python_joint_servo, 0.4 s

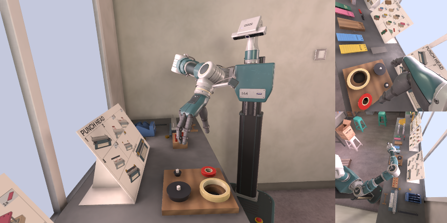R joints 107 25 -110 79 -108 71 -101, 689 -83 206, -2 2 -100, 94 -35 -2, 96, tips 15 -12 123, 23 106 124, 6 106 125, -10 40 66, -21 39 60. Torso joints 681. Base. Camera 1194 139 432, -81 -53 -25, -54 84 -6
arm.servo_j([1.869, 0.433, -1.916, 1.373, -1.884, 1.239, -1.756])
arm.gripper.move(0.096)
arm.move_thumb(0.015, -0.012, 0.123)
arm.move_index(0.023, 0.106, 0.124)
arm.move_middle(0.006, 0.106, 0.125)
arm.move_ring(-0.010, 0.040, 0.066)
arm.move_little(-0.021, 0.039, 0.060)
torso.move(0.681)
base.move(0.000, 0.000, 0.000)

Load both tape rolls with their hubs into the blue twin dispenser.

arm.servo_j([1.849, 0.448, -1.937, 1.362, -1.916, 1.219, -1.756])
arm.move_middle(0.005, 0.106, 0.125)
arm.move_ring(-0.010, 0.041, 0.066)
arm.move_little(-0.020, 0.038, 0.060)
